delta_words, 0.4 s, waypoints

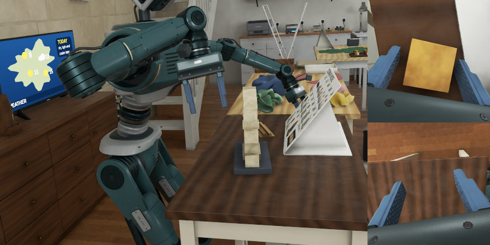R 43 232 1008, 14 96 -23, -98 17 11, 66. L 515 491 1854, 40 87 -29, -58 -1 -81, 74. Base. Camera 522, -2 26 97, 100 7 0

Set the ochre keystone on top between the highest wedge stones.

R right 0 L up 1 tipaway 0 close 31
